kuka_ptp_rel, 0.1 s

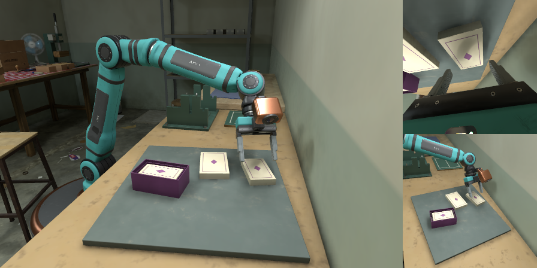R joints 19 15 89 -36 61 75, 790 -379 74, 11 -58 -81, 98 18 0, 86. Camera 699 -1070 421, -10 92 -37, 99 11 0

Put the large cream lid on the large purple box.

PTP_REL {A1 0.02, A2 0.10, A3 0.24, A4 -0.11, A5 -0.27, A6 0.20}
